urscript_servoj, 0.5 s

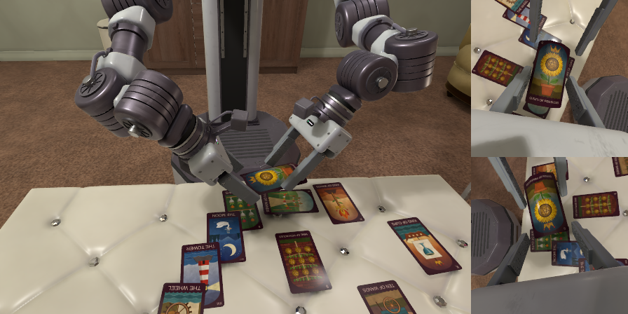R joints 49 1 27 22 -71 -76 -48, 574 -57 92, -11 61 -79, 98 18 0, 79. L joints 36 7 -14 59 -78 -39 10, 562 10 95, 12 -60 -79, -98 -20 0, 65. Torso joints 498. Camera 941 -122 440, -78 10 -61, 13 99 1
servoj([0.8545, 0.0092, 0.4786, 0.3753, -1.2442, -1.3186, -0.8291]) # right
rq_move(61) # right
servoj([0.6302, 0.1248, -0.2500, 1.0345, -1.3543, -0.6885, 0.1683]) # left
rq_move(96) # left
set_torso([0.498])

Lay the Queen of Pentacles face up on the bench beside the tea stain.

servoj([0.8043, -0.0587, 0.4659, 0.4617, -1.2162, -1.3208, -0.8155]) # right
rq_move(71) # right
servoj([0.6406, 0.1222, -0.2554, 1.0197, -1.3635, -0.6845, 0.1631]) # left
rq_move(99) # left
